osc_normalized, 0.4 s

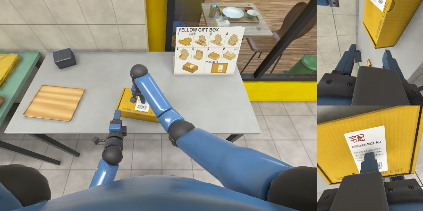R 557 90 879, 0 0 -100, -17 -98 0, 0. L 438 205 907, 93 11 -36, -37 6 -93, 60. Base. Camera 100 1 1593, 51 0 -86, 1 -100 0

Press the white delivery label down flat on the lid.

[-0.177, 0.029, -0.096, 0.000, 0.000, 0.000, 1.00, 0.000, 0.000, 0.000, 0.000, 0.000, 0.000, -0.28, 0.000, 0.000, 0.000]
